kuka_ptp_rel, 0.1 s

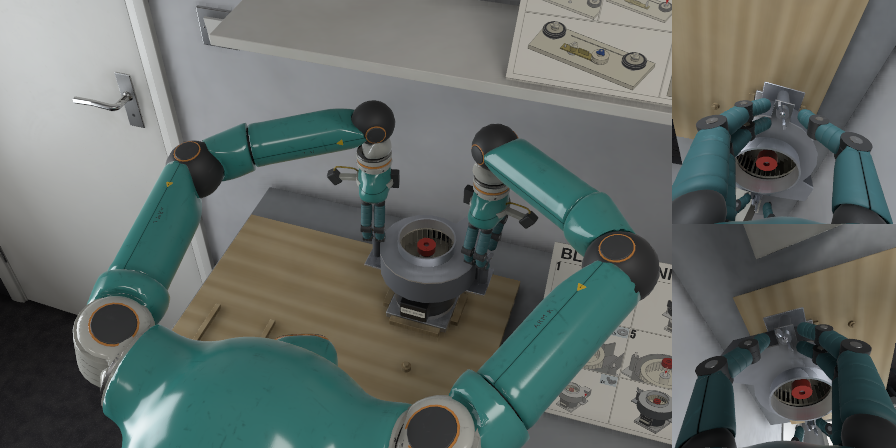R joints 108 56 -87 86 107 -85 -116, 518 -165 193, 0 0 -100, -98 21 0, 30, tips 0 -25 146, 12 22 147, -12 22 147. L joints 102 35 -71 75 -84 95 74, 518 38 192, 0 0 -100, 98 22 0, 29, tips 0 24 146, 12 -22 147, -12 -22 146. Torso joints 478. Base. Camera -441 -353 1207, 64 32 -70, 39 -92 -6

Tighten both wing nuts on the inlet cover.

R: PTP_REL {A1 0.00, A2 -0.10, A3 -0.02, A4 -0.13, A5 0.00, A6 -0.02, A7 -0.03}
R: GRIP(28.7)
L: PTP_REL {A1 -0.03, A2 0.01, A3 0.00, A4 -0.07, A5 0.00, A6 -0.01, A7 -0.09}
L: GRIP(28.4)
